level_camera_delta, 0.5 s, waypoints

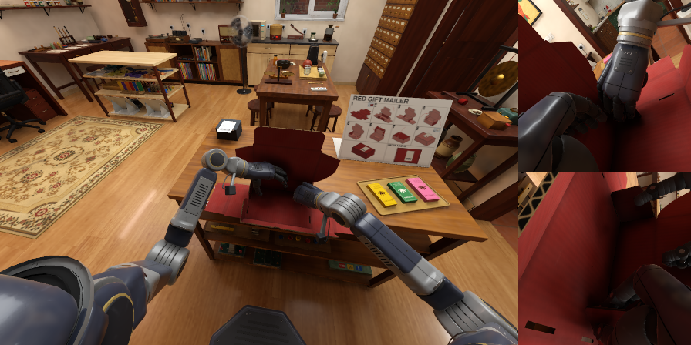R 178 553 402, 28 79 55, -88 -2 47, 0, tips 13 40 123, 21 52 126, 6 51 124, -13 49 121, -28 49 110. L 48 490 403, 37 93 7, -92 37 -15, 82, tips 15 2 124, 21 -95 125, 4 -94 125, -12 -95 122, -27 -93 108. Base. Camera 1393, 0 71 70, 100 0 0

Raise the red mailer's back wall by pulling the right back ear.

R503515501497500499501t507539477i498473485m499491495r501495498l500500500 L387442482505480481499t500499500i500500500m500500500r500500500l499497499 B500500500
